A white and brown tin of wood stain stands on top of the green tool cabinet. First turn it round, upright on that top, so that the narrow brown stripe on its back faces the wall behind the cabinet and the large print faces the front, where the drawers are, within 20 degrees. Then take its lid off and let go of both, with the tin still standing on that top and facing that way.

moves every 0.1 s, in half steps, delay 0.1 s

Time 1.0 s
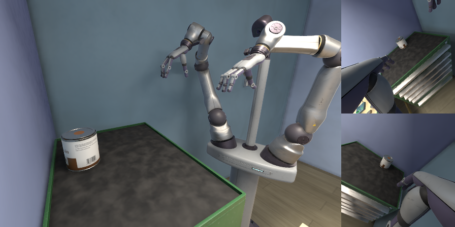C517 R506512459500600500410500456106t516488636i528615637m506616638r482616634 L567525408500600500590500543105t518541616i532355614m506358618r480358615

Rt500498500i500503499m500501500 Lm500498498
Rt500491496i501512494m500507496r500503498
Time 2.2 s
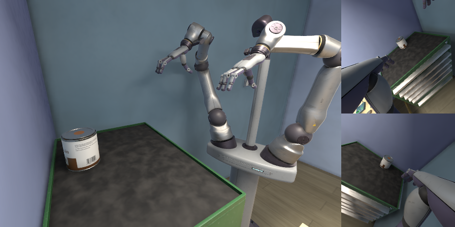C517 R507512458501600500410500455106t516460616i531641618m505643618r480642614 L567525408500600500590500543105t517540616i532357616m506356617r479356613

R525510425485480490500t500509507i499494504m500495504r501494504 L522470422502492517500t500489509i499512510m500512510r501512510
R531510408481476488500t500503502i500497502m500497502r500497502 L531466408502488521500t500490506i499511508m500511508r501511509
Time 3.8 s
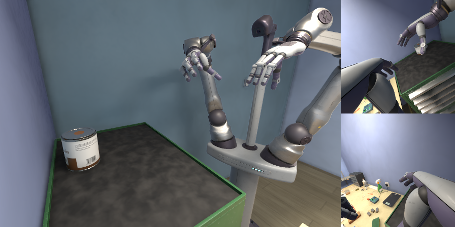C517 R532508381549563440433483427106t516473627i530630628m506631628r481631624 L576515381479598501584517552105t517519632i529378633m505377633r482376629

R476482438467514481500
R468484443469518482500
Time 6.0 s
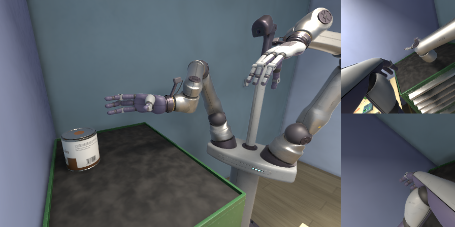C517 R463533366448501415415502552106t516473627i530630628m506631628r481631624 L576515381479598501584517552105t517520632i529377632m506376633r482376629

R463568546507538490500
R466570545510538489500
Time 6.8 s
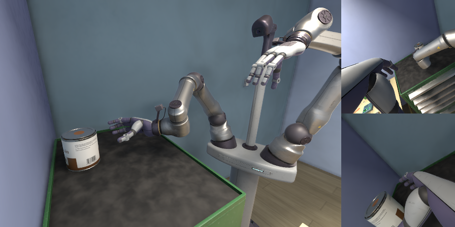C517 R446563386415521452451500587106t516473627i530630628m505631628r481631624 L576515381479598501584517552105t517520632i529377632m505376633r482376629

hold
hold
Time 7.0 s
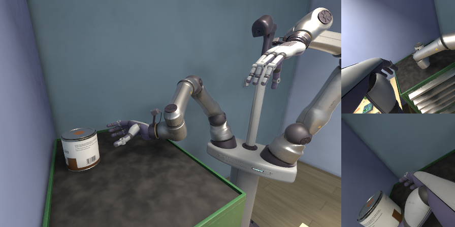C517 R443566386414523455454500589106t516473627i530630628m505631628r481631624 L576515381479598501584517552105t517520632i529377632m506376633r482376629

R501500498500500500500
hold
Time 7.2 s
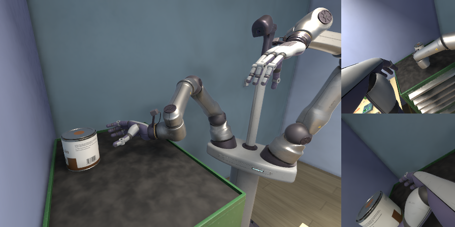C517 R443566386414522455454500589106t516473627i530630628m505631628r481631624 L576515381479598501584517552105t517520632i529377632m505376633r482376629

R495504497
R486506493
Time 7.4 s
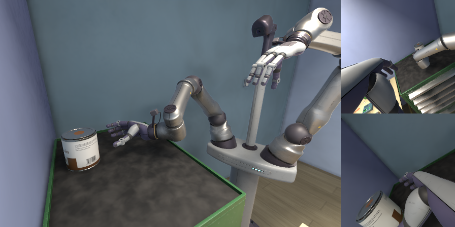C517 R443566386414522455454500589106t516473627i530630628m505631628r481631624 L576515381479598501584517552105t517520632i529377632m506376633r482376629

R470514484
R456520477
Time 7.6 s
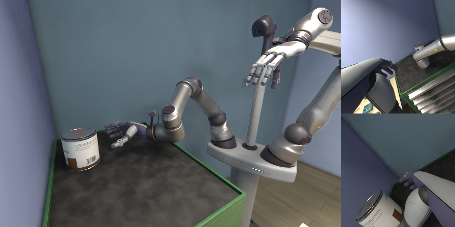C517 R441567385414523455454500589106t516473627i530630628m506631628r481631624 L576515381479598501584517552105t517520632i529377632m505376633r482376629

R448524473
R447518473i500499500m500499500
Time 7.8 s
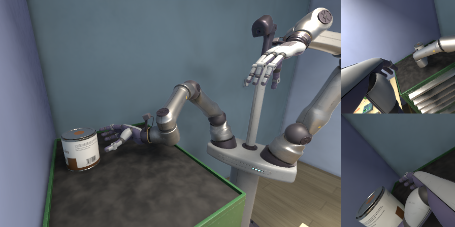C517 R435570382414523455454500589106t516473627i530630628m505631628r481631624 L576515381479598501584517552105t517520632i529377632m505376633r482376629

R448512473t500505503i499494504m500494504r501494504
R452508475t500511508i499488508m500488508r501488508
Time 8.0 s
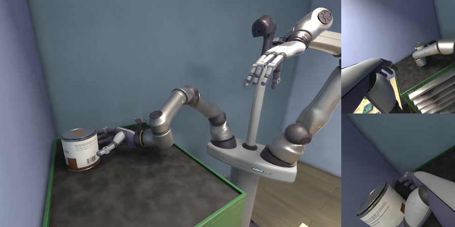C517 R429572379414523455454500589106t516473627i530629628m505630629r481631625 L576515381479598501584517552105t517520632i529377632m506376633r482376629

R457504478t500506504i500499500m500499500r501495504
R464502482t501512503i500495501m500498499r500497502
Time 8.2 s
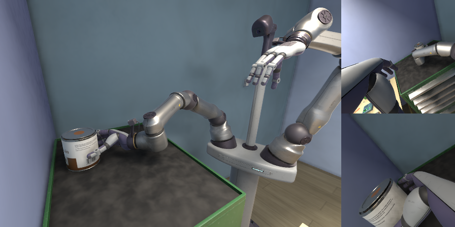C517 R424573377414523455454500589106t516480632i529622633m506623634r482623630 L576515381479598501584517552105t517520632i529377632m506376633r482376629

R475500487t500495496i500496502m500496502r500497502
R485500490t500499500i500499502m500497503
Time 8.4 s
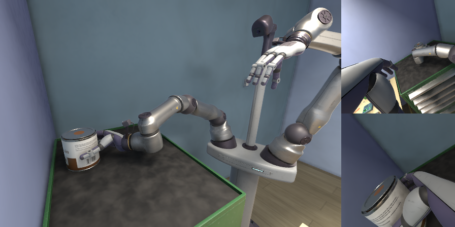C517 R421573375414523455454500589106t517485633i529622632m506624632r482622630 L576515381479598501584517552105t517520632i529377632m505376633r482376629

Rt500491497i500500502m500498503
R498500499t500500499i500499500m500501500
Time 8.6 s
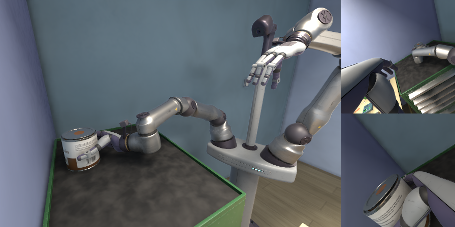C517 R419573374414523455454500589106t516480632i529621634m506621635r482620632 L576515381479598501584517552105t517520632i529377632m506376633r482376629

Rt500514504i499489504m500493502
Rt500502501i499495502m500497501r500496501
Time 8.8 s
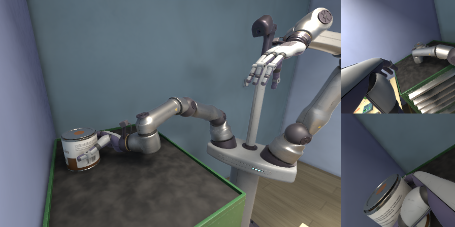C517 R419573374414523455454500589106t517480631i529619635m505621635r482619632 L576515381479598501584517552105t517520632i529377632m506376633r482376629

Rt500504504i499493503m500493503r501491501
Rt500494499i499491501m500491502r501488501
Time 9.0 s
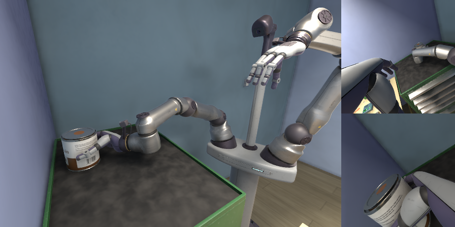C517 R419573374414522455454500589106t516484633i528614637m505617636r482617633 L576515381479598501584517552105t517520632i529377632m505376633r482376629

Rt500496498i499492501m500490501r501489501
Rt501499499i500499500m500499500r500495500
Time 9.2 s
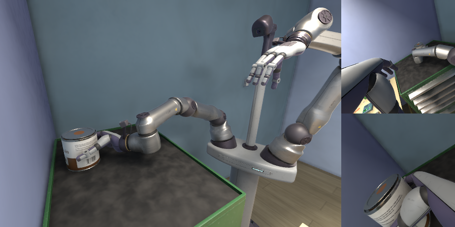C517 R419573374414522455454500589106t516481633i528609638m505611638r483609634 L576515381479598501584517552105t517520632i529377632m506376633r482376629

Rt500519505i500497501m500499500
Rt500529507i499488502m500496500r500497500
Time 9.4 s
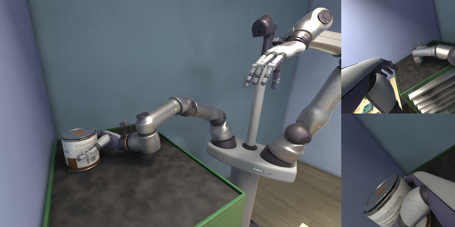C517 R419573374414522455454500589106t516481632i528609638m506609638r483606634 L576515381479598501584517552105t517520632i529377632m506376633r482376629

Rt501534506i499482503m500492501r500495501
Rt501529505i499480503r501492501
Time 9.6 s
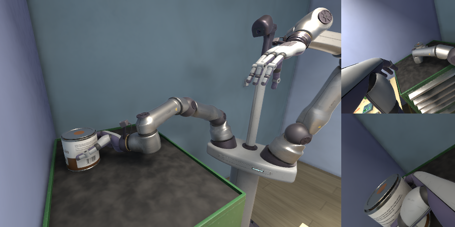C517 R420573374414522455453500588103t516488635i528609638m505607638r483607633 L576515381479598501584517552105t517520632i529377632m505376633r482376629

Rt501528504i498479503r501491501
Rr501492501
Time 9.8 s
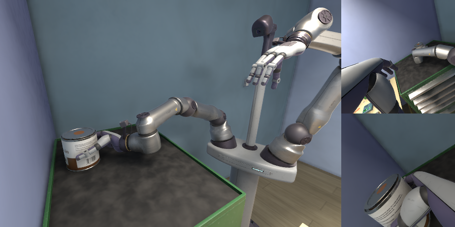C517 R420573374414522455453500589104t516488635i528609638m506606639r483607634 L576515381479598501584517552105t517520632i529377632m505376633r482376629

Rm500496500
hold
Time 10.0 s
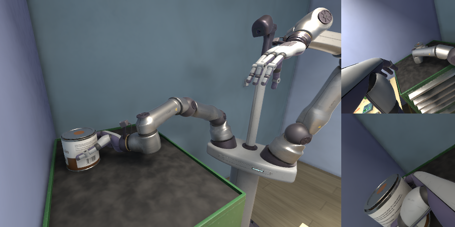C517 R420573374414522455453500589103t516488635i528609638m506606639r483607634 L576515381479598501584517552105t517520632i529377632m505376633r482376629

hold
R497496501
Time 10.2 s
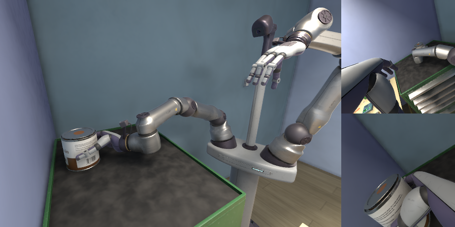C517 R420573374414522455454500589103t516488635i528609638m506606639r483607634 L576515381479598501584517552105t517520632i529377632m506376633r482376629

R499492502
R502484501
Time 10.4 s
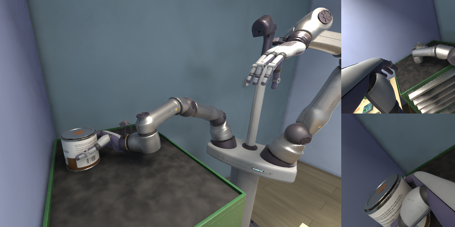C517 R419573374414523455454500589103t516488635i528609638m506606639r483607634 L576515381479598501584517552105t517520632i529377632m506376633r482376629

R510476498500498500500
R529476497500492500500
